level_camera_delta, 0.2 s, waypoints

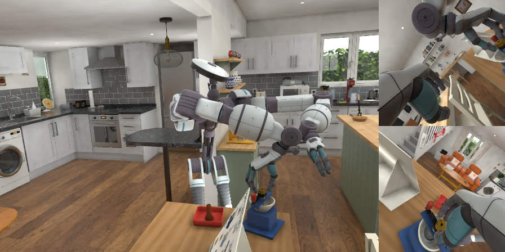R 283 511 1081, 1 100 0, -99 1 12, 38, tips 21 29 153, 34 87 154, 9 88 155. L 555 462 1112, 18 82 -55, 29 49 82, 45, tips 22 -25 153, 34 -91 154, 9 -91 155. Base. Camera 691, -1 20 98, 100 5 0

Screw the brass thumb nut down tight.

R500500500499445501500t499500499i500499500m500500500 L500500500500500500501t500500500i500500500m500500500 B500500500
